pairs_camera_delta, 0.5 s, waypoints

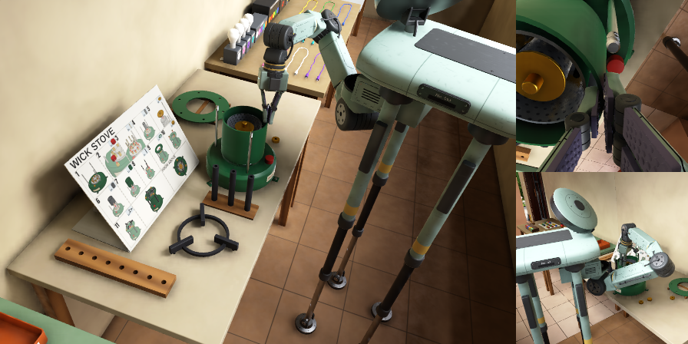R 31 -173 1295, -11 88 47, 99 4 16, 3. Base. Camera 959, 10 -73 -67

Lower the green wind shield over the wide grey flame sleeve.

position x=-1 y=+6 z=+5 rotation rx=+0.0 ry=-0.2 rz=+0.2 grip=-2 | base forward=+0 left=+0 turn_left=+0.0
